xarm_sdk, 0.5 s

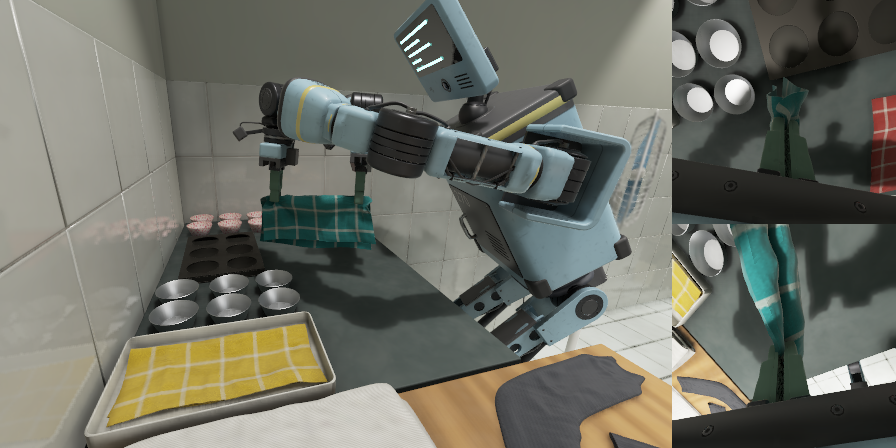R 442 149 190, 5 30 -95, -13 -94 -30, 3. L 636 132 190, 8 1 -100, -14 -99 -2, 2. Base. Camera 516 861 357, -3 -95 -30, -100 2 3
right.set_servo_cartesian([442.4, 149.4, 189.6, -162.3, -0.7, -8.3])
right.set_gripper_position(25)
left.set_servo_cartesian([636.2, 131.7, 189.7, -178.9, -4.6, -8.4])
left.set_gripper_position(18)
base.move(0.0, 0.0, 0.0)

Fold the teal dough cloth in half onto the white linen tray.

right.set_servo_cartesian([471.9, 176.3, 190.6, -160.0, -0.5, -12.1])
right.set_gripper_position(42)
left.set_servo_cartesian([665.5, 134.4, 189.6, -179.6, -6.0, -12.1])
left.set_gripper_position(5)
